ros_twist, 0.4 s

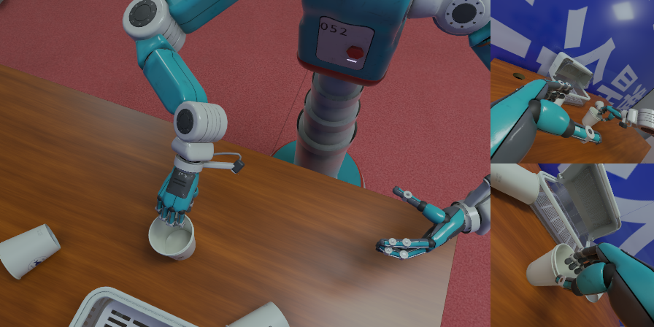R 450 -145 850, 21 -7 -97, 98 1 21, 17, tips 10 17 82, 14 44 83, 3 44 83, -8 44 80, -18 45 72. L 375 147 953, 1 -100 0, -100 -1 0, 63, tips 10 8 81, 14 -69 82, 3 -70 83, -9 -70 80, -19 -69 68. Camera 591 55 1459, -39 -21 -90, -38 92 -5

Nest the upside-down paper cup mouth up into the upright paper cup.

right_twist: {linear: {x: -0.057, y: 0.003, z: 0.135}, angular: {x: 0.00, y: 0.00, z: 0.00}}
right_gripper: {position: 0.060}
right_thumb: {thumb_x: 0.000, thumb_y: -0.060, thumb_z: -0.001}
right_index: {index_x: 0.000, index_y: 0.058, index_z: 0.000}
right_middle: {middle_x: 0.000, middle_y: 0.062, middle_z: 0.000}
right_ring: {ring_x: 0.001, ring_y: 0.050, ring_z: 0.003}
right_little: {little_x: -0.004, little_y: 0.050, little_z: -0.007}
left_twist: {linear: {x: 0.000, y: 0.000, z: 0.000}, angular: {x: 0.00, y: 0.00, z: 0.00}}
left_gripper: {position: 0.063}
left_thumb: {thumb_x: 0.000, thumb_y: 0.000, thumb_z: 0.000}
left_index: {index_x: 0.000, index_y: 0.000, index_z: 0.000}
left_middle: {middle_x: 0.000, middle_y: 0.000, middle_z: 0.000}
left_ring: {ring_x: 0.000, ring_y: 0.000, ring_z: 0.000}
left_little: {little_x: 0.000, little_y: 0.000, little_z: 0.000}
